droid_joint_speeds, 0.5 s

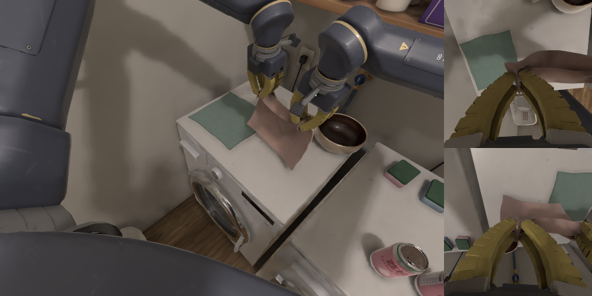R joints 89 24 -82 111 -135 115 -99, 545 -37 231, 16 5 -99, 52 84 13, 5. L joints 118 22 -125 100 -96 67 20, 633 99 233, 21 -5 -98, -52 -85 -7, 2. Head 21 52. Camera 90 27 628, 57 22 -79, 36 -93 0

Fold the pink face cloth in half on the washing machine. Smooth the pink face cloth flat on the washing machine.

[-0.03, -0.03, 0.09, 0.36, 0.18, 0.23, 0.36, 0.94, 0.08, 0.03, 0.05, 0.33, 0.19, 0.20, 0.00, 0.98, 0.00, 0.00]
